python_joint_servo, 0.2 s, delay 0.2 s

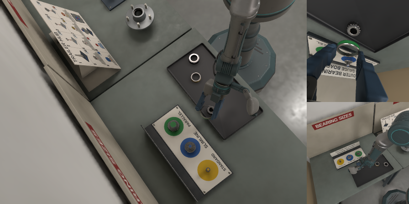R joints -18 58 108 0 -20 13, 640 199 79, 54 18 -82, -12 98 13, 56. Torso joints 409. Camera 930 335 1254, -15 -29 -94, -63 76 -14
arm.servo_j([-0.316, 1.007, 1.881, 0.000, -0.352, 0.233])
arm.gripper.move(0.056)
torso.move(0.409)

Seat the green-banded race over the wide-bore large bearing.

arm.servo_j([-0.209, 1.052, 1.655, 0.014, -0.173, 0.223])
arm.gripper.move(0.042)
